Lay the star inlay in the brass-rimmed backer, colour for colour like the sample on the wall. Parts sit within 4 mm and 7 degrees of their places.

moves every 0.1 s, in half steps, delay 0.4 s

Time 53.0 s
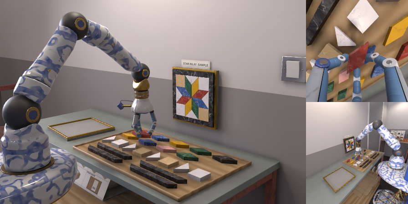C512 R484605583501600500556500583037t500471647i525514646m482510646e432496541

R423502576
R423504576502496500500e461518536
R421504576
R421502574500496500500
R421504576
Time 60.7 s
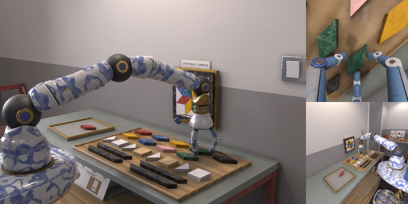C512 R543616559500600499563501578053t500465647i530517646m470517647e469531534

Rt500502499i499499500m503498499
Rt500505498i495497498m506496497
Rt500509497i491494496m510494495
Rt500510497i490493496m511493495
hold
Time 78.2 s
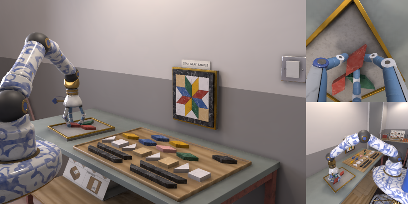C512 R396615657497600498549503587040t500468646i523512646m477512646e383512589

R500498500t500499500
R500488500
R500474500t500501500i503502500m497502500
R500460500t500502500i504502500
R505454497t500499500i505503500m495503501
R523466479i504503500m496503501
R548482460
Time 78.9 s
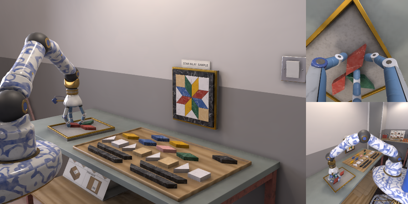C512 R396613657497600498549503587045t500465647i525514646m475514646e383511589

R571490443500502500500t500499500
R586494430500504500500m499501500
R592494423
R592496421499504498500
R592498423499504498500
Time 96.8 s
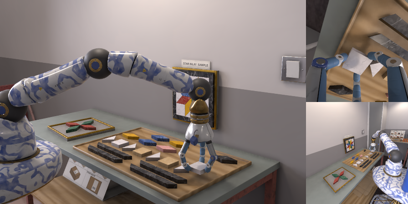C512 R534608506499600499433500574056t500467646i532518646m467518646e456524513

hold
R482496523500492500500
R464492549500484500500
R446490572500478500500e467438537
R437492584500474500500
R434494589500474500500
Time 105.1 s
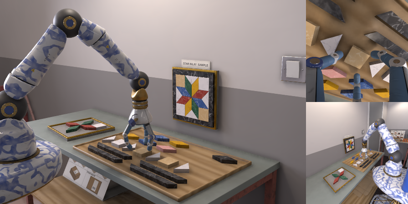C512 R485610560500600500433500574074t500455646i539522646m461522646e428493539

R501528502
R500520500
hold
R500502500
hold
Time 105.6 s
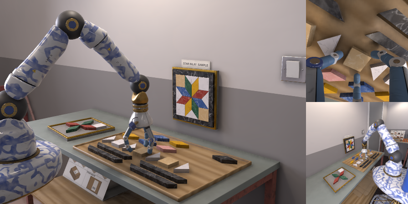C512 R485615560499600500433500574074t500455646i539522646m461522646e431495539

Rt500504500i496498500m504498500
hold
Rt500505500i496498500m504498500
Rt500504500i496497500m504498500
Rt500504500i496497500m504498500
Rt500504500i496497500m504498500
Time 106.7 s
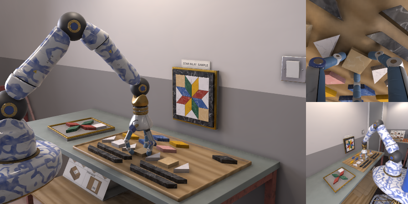C512 R485616560500600500433500574060t500463646i534518647m466519647e431496540

Rt500508497i487493497m513493497
R500496500m512494497
R500492500t500507498i488495497m512495497
R500484500
R500476500
R500468500
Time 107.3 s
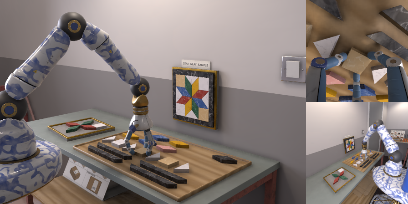C512 R485616560500600500433500574057t500466646i533518646m467518646e431496540

R500458500
R498464500
R498482500
hold
hold
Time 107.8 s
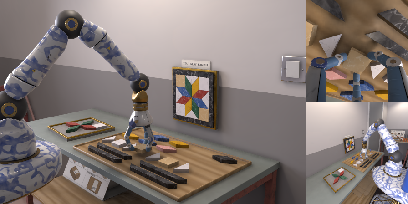C512 R485610560500600500433500574057t500466646i533518646m467518646e428493538

R480496516500502502500
R457492535
R436490553
R424492562500502500500
R417494565
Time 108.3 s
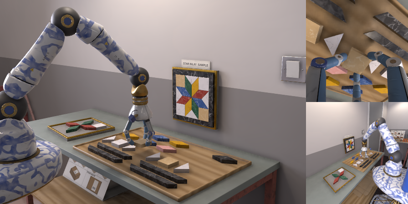C512 R484606560499600500433500574057t500466646i533518646m467518646e426491538

R417496565500502500500
R419498565500502502500
R419498565500502502500
R419498565500502502500
R419500567501504502500
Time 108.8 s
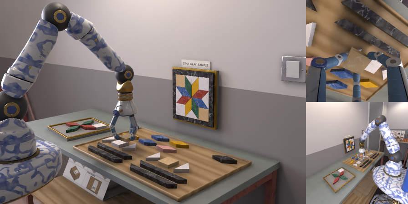C512 R465605576500600499434500575057t500466646i533518646m467518646e415486543

R417502567
R419502565
R419502565500502500500
R419504565
R417506565501502502500t500506499i487496497
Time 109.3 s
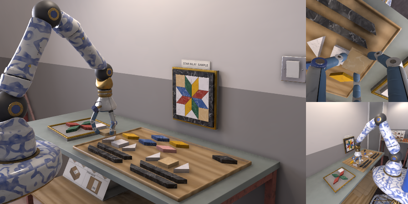C512 R443605594499600499436500577057t500466646i533518646m467518646e406485550

R417506565501502502500e471510538
R419508565502502500500
R421508564502502500500
R435510550
R452510538500502500500
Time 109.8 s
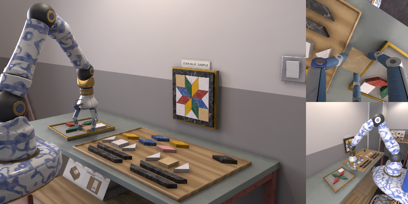C512 R422606610499600499438501578057t500466646i532518646m467518646e400487557

R475504521
R492500506
R500498498501500502500
hold
R500500500
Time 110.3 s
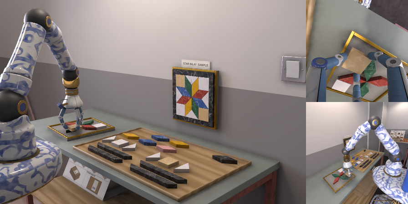C512 R403609626500600499439501580057t500466646i532518646m467518646e393491568

R500502500
R500512500500498498500
R500524500
R498524501
R497516503
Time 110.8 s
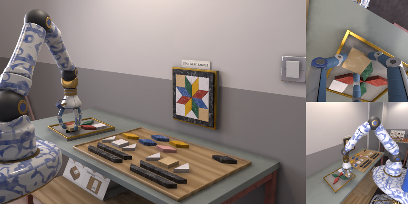C512 R402609626499600499439500580057t500466646i532518646m467518646e393491568

R500508502i488494497m513496497
R500504502
R500502500
hold
hold
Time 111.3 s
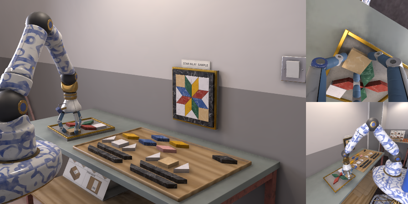C512 R402614626500600499439500579057t500466646i532518646m467518646e393493571

Rt500503500i493498499m506498499
R500500500t500499500i499500500m500499500
Ri501500500m499500500
Rt500498500i501501500m499501500
Rt500498500i501501500m499501500
Rm499501500
R500494500
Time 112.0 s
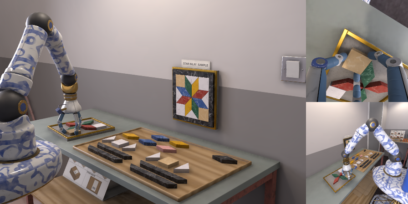C512 R402614626500600499439500579059t500465647i534518647m466518646e393494571

R500482500
R500468500
R500456500t500499500m501500500
R515458489500510500500t500493500i504503500m497503500
R539470472498528500500t500493500m496503500
R568484454498548500500
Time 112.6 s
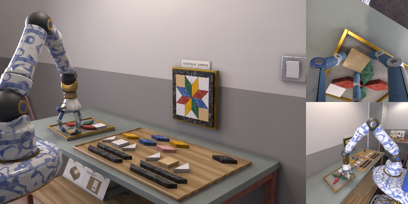C512 R402611626500600499439500579062t500462647i535519647m465519646e393492569

R590494439500564500500
R602498431500574500500i501501500
R607500430500576500500
R605504430498574500500
R605510428498574500500
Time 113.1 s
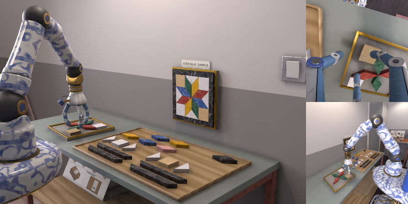C512 R416604617500600499469500595073t500456647i538522647m461522646e395487561

R605514428498576500500
R605518430499576498500
R593520437500566498500
R573520449500552498500e531518509
R549516466499534498500e518516512
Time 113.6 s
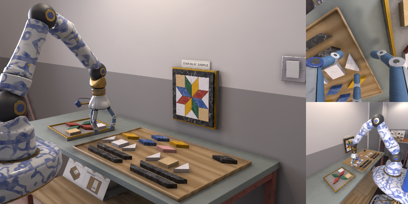C512 R441605600499600499533501594074t500455647i539522647m461522646e402487557

R519506488499514498500
R503500497
hold
hold
R500500502
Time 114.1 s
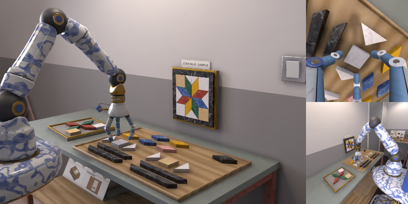C512 R461610587499600499574501567074t500455647i539522647m461522646e411491558

R500502502
R500516502
R498528501
R498528500
R500520500
R500510500
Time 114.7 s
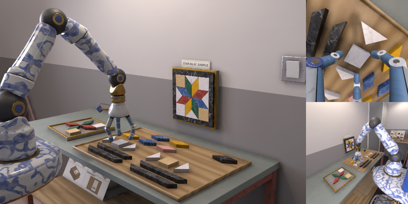C512 R461611587500600499574501567074t500455647i539522647m461522646e411492559

hold
hold
Rt500503500i497499500m502499500
Rt500505500i496498500m504498500
Rt500505500i496497500
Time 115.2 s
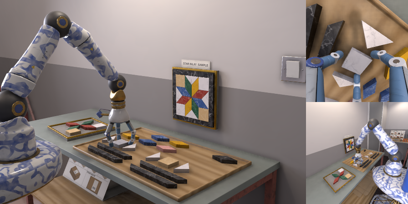C512 R461616587500600499574501568074t500455647i539522647m461522646e413494561

Rt500505500i496497500m504498500
Rt500505500i496497500m504498500
Rt500505500i495498500m504498500
Rt500505500i499500500m499500500
Rt500501500i498500500m501500500
Rt500503499i494497498m506497499
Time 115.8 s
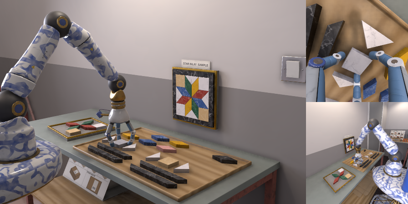C512 R461616587500600499574501568063t500462647i534519647m465520646e413494561

Rt500506498i489494497m512494497
Rt500508497i487492496m513493496
R500494500t500508498i488493497m512494497
R500488500i488494497
R500480500
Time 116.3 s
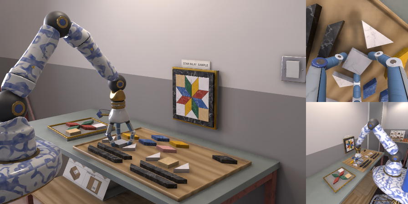C512 R461616587500600499574501568058t500466646i533518646m466519646e413494561

R500472500
R500462500500500502500
R500458500
R500472500
hold
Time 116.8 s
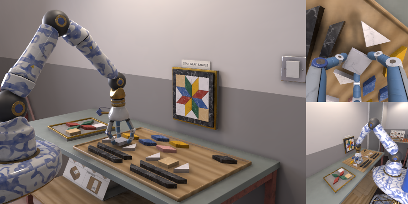C512 R461612587500600499574501567057t500466646i532518646m467519646e411492559

hold
Ri487495497m512495497
R496498501
R477494517
R454492539500502500500
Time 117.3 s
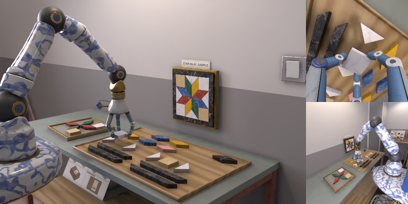C512 R461607587499600499574501568057t500466646i532518646m467519646e409490557

R431492558
R418492569500504500500
R413494574
R410496576500502500500
R411498574498502501500
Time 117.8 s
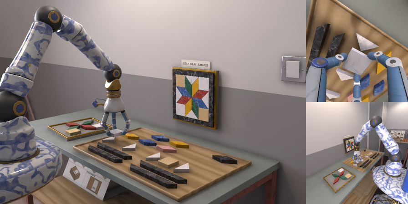C512 R454606593499600499574501567057t500467646i532518647m467519646e406489557

R411500574498504501500
R413500574
R411502574502502500500
R413502574502502500500
R413504574500504502500e458526539
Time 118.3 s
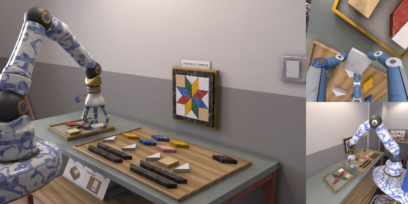C512 R428605615500600497577502564057t500467646i532518647m467519646e393490565

R411506574
R411506574500502500500
R413508574500502500500i487496496m513495497
R416510571500504500500
R429512559
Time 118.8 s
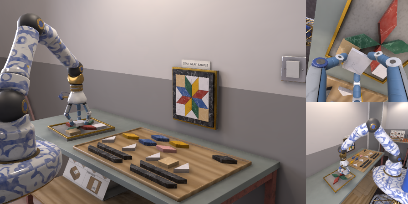C512 R403606635500600496578503562057t500467646i532518647m467519646e382496575

R447510543
R474506523501500502500
R492500506
hold
hold
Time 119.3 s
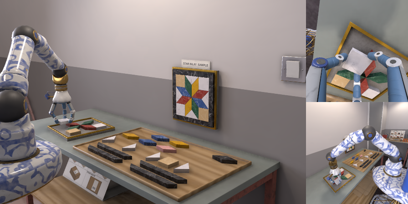C512 R383609653500600495580502560057t500467646i532519646m467519646e373507585

R502512499502500500500
R502524499504498501500
R504524501
R504518501
R502510500
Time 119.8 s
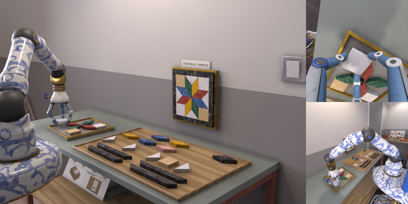C512 R382610653499600496580503560057t500467646i532519646m467519646e373507586

R502504500
hold
R500500500
Rt500506498i487495497m514496497
hold
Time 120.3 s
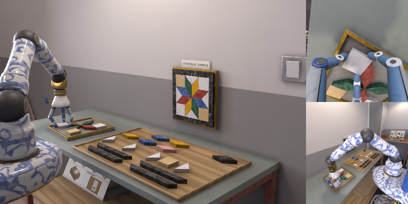C512 R383615654499600497579502561056t500467646i532519646m467519646e373509587

Rt500505499i490496498m510497498
Rt500501500i496499500m503499500
Rt500499500i500501500m499500500
Rt500499500i501501500m499500500
Rt500498500i501501500m499501500
Rt500498500i502501500m499501500
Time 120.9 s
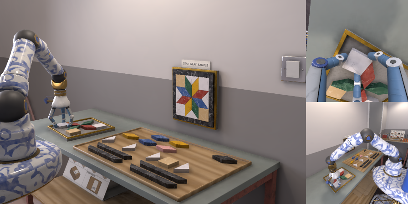C512 R383615654499600498579502561057t500467646i532519647m466520646e373509587

Rm499501500
hold
R500498500t500497500i499500500
R500488500i499500500m501499500
R500476500m502499500
R500460498t500499500
R505452495500502500500t500497500i502501500m498501500
R523466479500516500500t500494500i505502500m496502500
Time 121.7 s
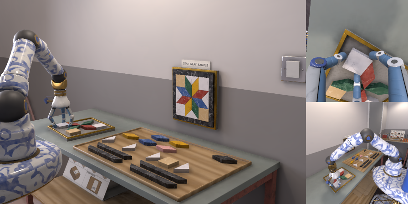C512 R383615654499600497579502561064t500463646i535520647m464521646e373509587

R545484457500532500500
R566492435500546500500
R582492423500556500500
R587494418498560500500m499501500
R587496416498560500500
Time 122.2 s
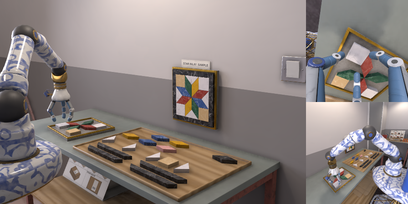C512 R386605650499600498584502554070t500457646i537521647m463521646e375502581

R587498416498560500500
R589498416498560500500e517480473
R587500416499560498500
R587500416499560498500
R589500416498560500500
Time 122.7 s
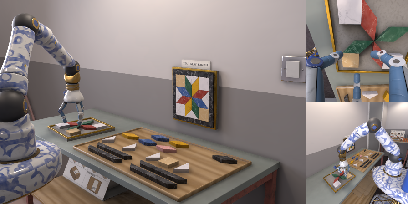C512 R408604629498600499600502503074t500455646i539522647m461522646e381492570

R587500416498560500500
R587502416499560498500
R587502416499560498500
R589502416499560498500
R587502418498560500500
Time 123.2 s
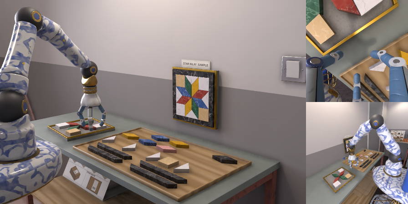C512 R433604606498600500585502447074t500455646i539522647m461523646e388488564

R587504418500560500500
R587504416499560498500
R587504416499560498500
R587506418499560498500
R587508416498560500500
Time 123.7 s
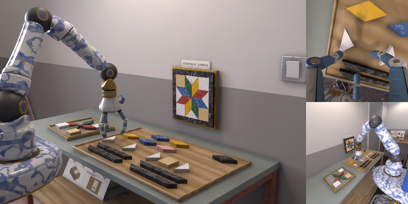C512 R456605583498600500542501409074t500455646i539522647m461523646e400490563

R587508416498560500500e566540507
R587506416499560498500e567544503
R587508418500560498500e571548494
R585510417500560498500
R583510419499558498500
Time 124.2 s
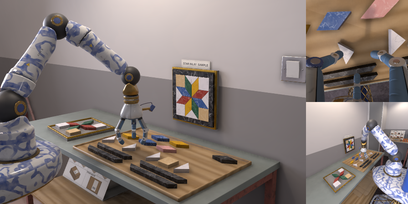C512 R478606562499600500490500400074t500455646i539522647m461523646e413496565

R569510432499548498500
R553510451500534498500
R529506474500518498500
hold
hold
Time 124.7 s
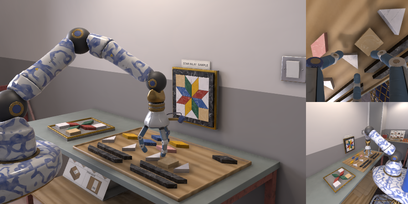C512 R504609537499600499434499425074t500455646i539522647m461523646e436513561

R498500500500500500500
R500500500
hold
hold
hold
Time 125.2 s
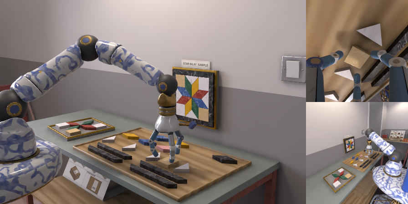C512 R509610533499600500425499433074t500455646i539522647m461523646e440515559

R500514500
R498528500
R498528500
R500520500
hold
hold
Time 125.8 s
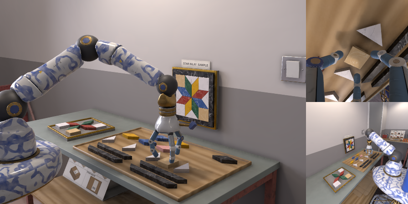C512 R509612533499600500425499433074t500455646i539522647m461523646e441517559

R500500500t500503500i497499500m502499500
Rt500505500i495498500m504497500
Rt500505500
Rt500505500i496497500m504497500
Rt500505500i496497500m504498500
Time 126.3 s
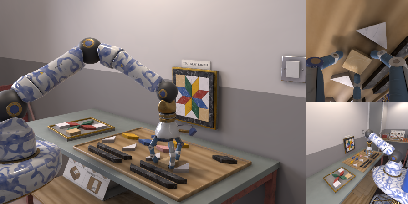C512 R509616533499600500425499433073t500456646i539522647m461522646e441518559

Rt500505500i496497500m504498500
Rt500505500i499500500m500501500
Rt500501500i499500500m501500500
Rt500503499i494497498m506497499
Rt500506498i489494497m511494497
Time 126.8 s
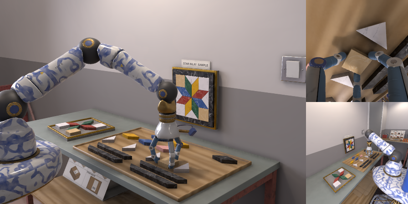C512 R509616533499600500425499433060t500464647i534519647m466519647e441518559

R500498500t500508497i486493496m513492496
R500494500t500508498m512493497
R500488500m512494497
R500480500i488494497
R500472500m513495497
R500462500
R500458500
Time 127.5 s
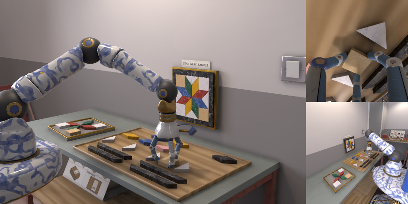C512 R509615533499600500425499433057t500466646i532518646m467518646e441517559

R498472500
hold
R500500500
hold
hold
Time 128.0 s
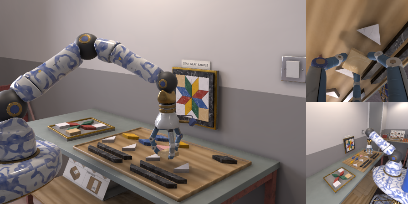C512 R509606533499600500425499433057t500466646i532518646m467519646e439513558

hold
R484496523500492500500
R466492550500486500500
R448492572500480500500
R440494582500474500500e439472539
R436494590500472500500
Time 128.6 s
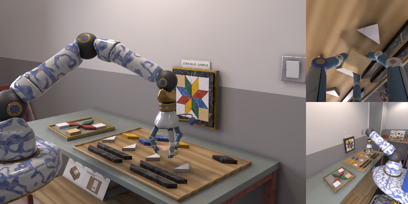C512 R508606534499600500427499432057t500466646i532518646m467519646e437512559

R437494592500474500500i487495497
R438496590500474502500
R436498590500472502500
R436498590500472502500
R435498592501474502500
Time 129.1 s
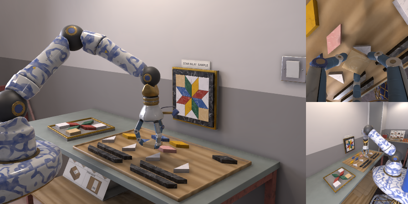C512 R492605557500600499445500417057t500466646i532518646m467519646e421504569

R438498590502474500500
R436498590500472500500
R436498590500472500500
R436500590500474500500
R438500590501474502500
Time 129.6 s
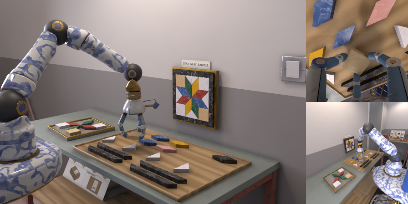C512 R474605582500600499468499405057t500466646i532518647m467519646e405500574

R438500590501472502500e462510522
R436502590500472500500
R435502592500474500500
R436502590502474500500
R436502590502472500500
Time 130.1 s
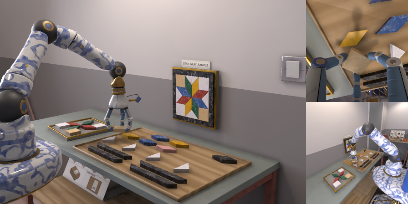C512 R457605606500600499494499400057t500466646i532518647m467519646e393501579

R436502590502472500500
R436502590502474500500
R438504588500474500500i487495497m513496497
R438504590500472502500
R437504592501472502500
